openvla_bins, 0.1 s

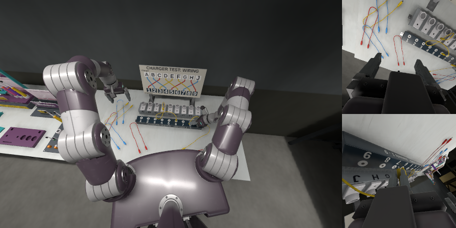R 161 66 903, -67 21 71, -59 43 -68, 11. L -317 -91 735, 0 53 85, 99 -13 8, 94. Base. Camera 911, 0 -53 -85

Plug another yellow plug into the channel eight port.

132 122 133 148 124 110 0 128 128 128 128 128 128 255 128 128 128
